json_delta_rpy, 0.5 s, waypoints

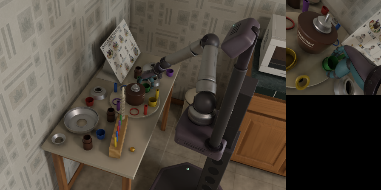R 508 -267 44, 0 -1 -100, 94 34 -1, 61, tips 15 9 125, 24 84 126, 6 85 125, -10 40 66, -22 39 58. Base. Camera -116 1192 1398, 30 -68 -67, -89 -46 7

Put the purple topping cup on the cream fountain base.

{"arm": {"position": {"x": -5.4, "y": -22.1, "z": 74.9}, "rotation": {"roll": 0.8, "pitch": -0.2, "yaw": 0.2}, "grip": 0.67, "thumb": {"thumb_x": 0.0, "thumb_y": -1.0, "thumb_z": 0.0}, "index": {"index_x": 0.0, "index_y": 2.0, "index_z": 0.0}, "middle": {"middle_x": 0.0, "middle_y": 2.0, "middle_z": 0.0}, "ring": {"ring_x": 0.0, "ring_y": 0.0, "ring_z": -0.1}, "little": {"little_x": 1.0, "little_y": 0.0, "little_z": 1.0}}, "base": {"forward": 0.0, "left": -0.5, "turn_left": 0.0}}
